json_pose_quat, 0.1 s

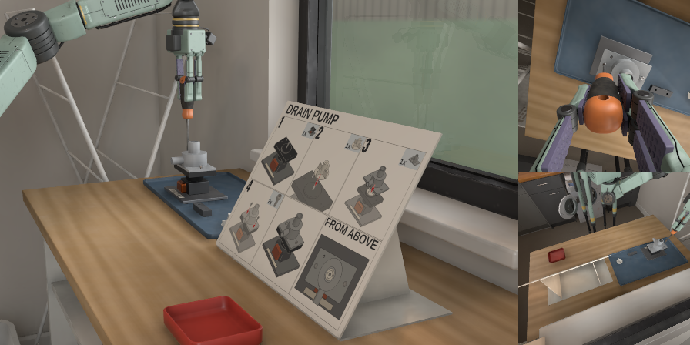R 778 90 245, 0 0 -100, 12 -99 0, 31. Base. Camera -21 -1272 403, 58 78 -22, 80 -60 0
{"arm": {"position": [0.778, 0.090, 0.245], "rotation": [0.000, -0.998, -0.059, -0.001], "gripper": 0.031}, "base": [0.000, 0.000, 0.000]}

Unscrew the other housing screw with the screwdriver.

{"arm": {"position": [0.776, 0.091, 0.243], "rotation": [0.001, -0.952, -0.307, -0.001], "gripper": 0.000}}
